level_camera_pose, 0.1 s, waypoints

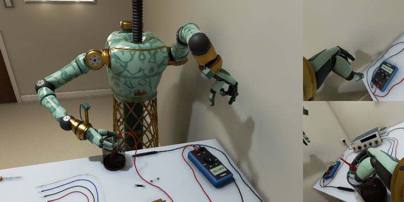R -92 481 568, 94 24 23, 24 -2 -97, 0, tips 15 29 91, 16 46 91, 5 38 53. L 225 315 559, 0 100 0, -98 0 -20, 31, tips 13 -9 104, 13 -69 105, 6 -37 62. Camera 588, 2 49 87, 100 -3 0
R477620392594524523524498403000t500500500i500500500m500500500 L556579390500600500402500480031t500500500i500500500m500500500

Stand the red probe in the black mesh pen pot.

Rt500502499i500497498m500500501 L556579390499600499402499479031
